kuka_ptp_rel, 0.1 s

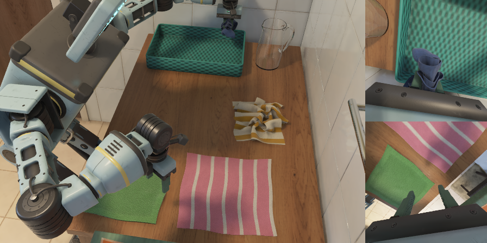R joints 130 58 -83 118 -81 99 2, 455 -268 150, -1 0 -100, 86 -51 -1, 60. L joints 133 70 -97 50 92 -93 -104, 501 686 110, 1 0 -100, -99 -10 0, 16. Torso joints 299. Base. Camera 688 -876 1021, -18 69 -70, 97 25 0

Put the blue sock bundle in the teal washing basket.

L: PTP_REL {A1 -2.46, A2 0.17, A3 0.17, A4 0.30, A5 0.66, A6 2.18, A7 -0.14}
L: GRIP(7.7)
